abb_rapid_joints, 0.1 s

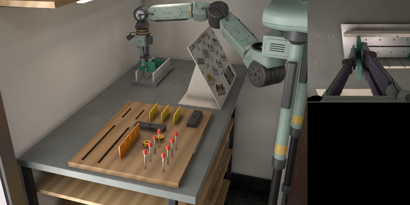R joints 34 122 -114 63 -51 86 9, 852 -47 106, 0 -1 -100, 20 -98 1, 7. Torso joints 617. Base. Camera -134 1396 690, 49 -76 -42, -85 -53 -3
MoveAbsJ [33.9,121.8,-113.9,62.7,-51.5,86.3,9.4], vmax, fine, tool0;
g_MoveTo 7.2;
Set_torso [616.7];
Set_base [0.0,0.0,0.0];

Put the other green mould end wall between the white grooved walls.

MoveAbsJ [33.5,122.7,-115.5,62.8,-50.0,85.5,8.9], vmax, fine, tool0;
g_MoveTo 0.3;
Set_base [-0.1,0.0,0.0];
